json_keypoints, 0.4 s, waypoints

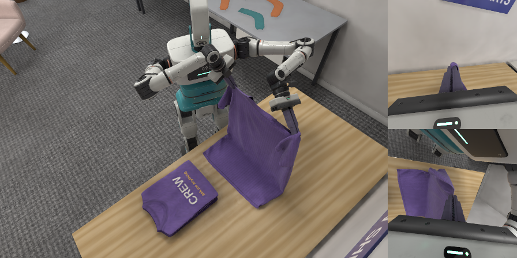R 283 97 1206, -3 44 -90, -38 83 42, 2. L 636 243 1205, 88 2 -47, 18 -94 29, 3. Base. Camera 1099 -248 2097, -57 8 -82, 26 96 -8
{"right": {"points": [287.0, 43.7, 1313.7, 287.6, 87.6, 1201.5, 279.2, 106.1, 1210.9]}, "left": {"points": [530.1, 240.4, 1262.0, 638.0, 232.0, 1208.8, 633.9, 254.0, 1202.1]}, "base": [0.0, 0.0, 0.000]}

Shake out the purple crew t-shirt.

{"right": {"points": [286.9, 42.8, 1313.8, 287.1, 87.6, 1202.0, 279.6, 104.1, 1210.4]}, "left": {"points": [531.4, 237.5, 1261.8, 639.2, 230.3, 1208.4, 635.4, 250.3, 1202.4]}, "base": [0.0, 0.0, 0.006]}
